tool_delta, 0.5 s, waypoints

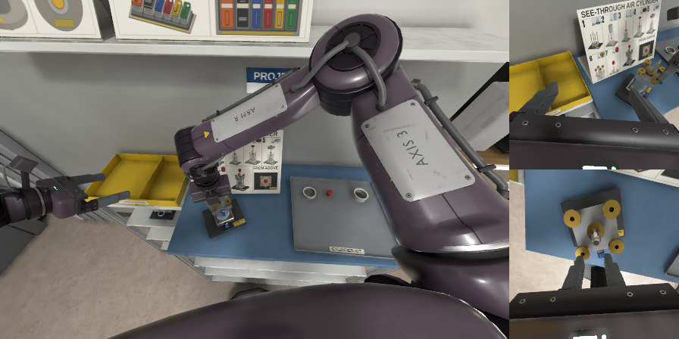R -126 512 282, 1 100 0, 96 -1 28, 30. L -401 395 275, 42 57 70, 86 0 -51, 110. Base. Camera 704, 0 76 65, 100 0 0

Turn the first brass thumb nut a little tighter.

R515538509500500500500 L500500501 B500500500
